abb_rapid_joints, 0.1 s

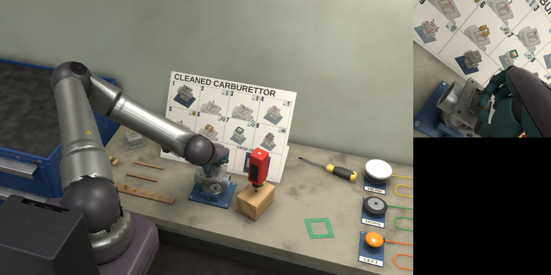R joints -34 78 -63 119 -40 -61 70, 509 -111 106, 7 -9 -99, 100 0 7, 0, tips 14 35 105, 20 51 107, 7 45 63, -10 43 56, -22 42 51. Torso joints 807. Base. Camera -445 -399 1097, 72 23 -65, 30 -95 0
MoveAbsJ [-33.8,77.8,-62.8,119.4,-39.6,-60.5,70.4], vmax, fine, tool0;
g_MoveTo 0.0;
Set_thumb [14.2,34.8,105.4];
Set_index [19.9,51.2,107.2];
Set_middle [6.7,45.1,62.8];
Set_ring [-10.5,43.2,56.0];
Set_little [-21.9,42.3,50.5];
Set_torso [807.4];
Set_base [0.0,0.0,0.0];

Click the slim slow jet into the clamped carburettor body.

MoveAbsJ [-36.5,75.4,-64.1,121.0,-42.3,-58.6,72.7], vmax, fine, tool0;
g_MoveTo 7.1;
Set_thumb [14.7,28.1,106.5];
Set_index [18.9,60.4,108.2];
Set_middle [6.7,44.6,64.3];
Set_ring [-10.6,42.3,56.9];
Set_little [-21.7,41.3,51.4];
Set_base [0.3,-0.3,-0.1];
